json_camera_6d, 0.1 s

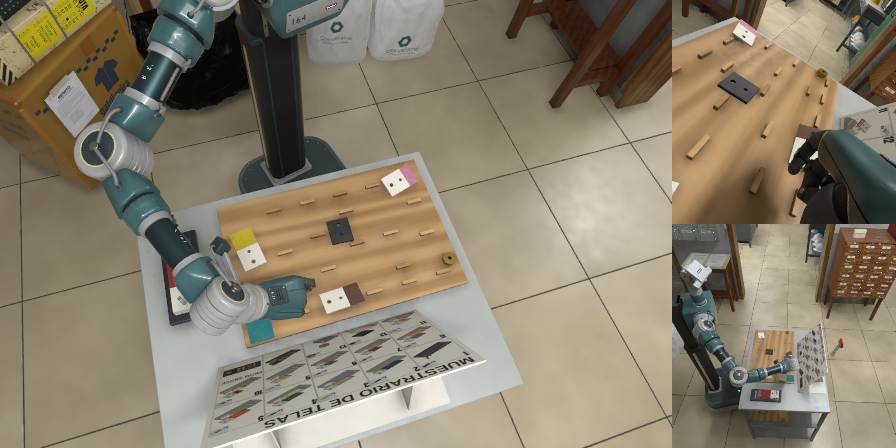R -104 144 914, -9 29 95, 95 -24 17, 35, tips 15 13 111, 15 82 112, 6 44 74, -10 41 66, -22 39 59. Base. Camera 946, 3 -43 -90
{"arm": {"position": [-0.104, 0.144, 0.914], "rotation": [-0.282, -0.925, 0.253, 0.955, -0.245, 0.169], "gripper": 0.035, "thumb": [0.015, 0.013, 0.111], "index": [0.015, 0.082, 0.112], "middle": [0.006, 0.044, 0.074], "ring": [-0.010, 0.041, 0.066], "little": [-0.022, 0.039, 0.059]}, "base": [0.000, 0.000, 0.000]}

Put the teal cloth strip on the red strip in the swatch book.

{"arm": {"position": [-0.104, 0.144, 0.914], "rotation": [-0.282, -0.926, 0.253, 0.955, -0.245, 0.169], "gripper": 0.035, "thumb": [0.015, 0.013, 0.111], "index": [0.016, 0.082, 0.113], "middle": [0.006, 0.044, 0.073], "ring": [-0.010, 0.041, 0.065], "little": [-0.021, 0.039, 0.059]}, "base": [-0.009, -0.029, 0.000]}
